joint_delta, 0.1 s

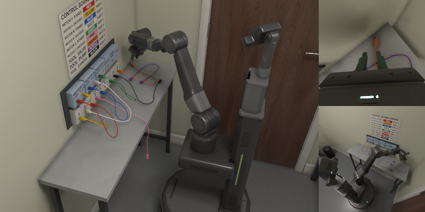R joints 33 43 56 -1 52 1, 618 -448 94, 39 -26 -88, -57 -82 0, 25. Torso joints 274. Base. Camera -84 1382 1177, 22 -77 -60, -96 -29 1

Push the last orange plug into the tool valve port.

R507540480483472531500 B500500500
